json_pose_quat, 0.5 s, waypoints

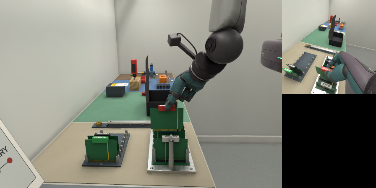R 436 68 186, 50 6 -86, 7 -100 -3, 0, tips 15 37 124, 16 59 126, 7 45 63, -10 43 56, -22 42 51. Base. Camera 410 644 385, 18 -95 -27, -98 -17 -3
{"arm": {"position": [0.436, 0.068, 0.186], "rotation": [0.021, -0.965, -0.029, -0.261], "gripper": 0.000, "thumb": [0.015, 0.037, 0.124], "index": [0.016, 0.059, 0.126], "middle": [0.007, 0.045, 0.063], "ring": [-0.010, 0.043, 0.056], "little": [-0.022, 0.042, 0.051]}, "base": [0.000, 0.000, 0.000]}

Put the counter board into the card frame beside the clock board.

{"arm": {"position": [0.427, 0.068, 0.146], "rotation": [0.019, -0.966, -0.026, -0.258], "thumb": [0.016, 0.049, 0.121], "index": [0.018, 0.047, 0.122]}}
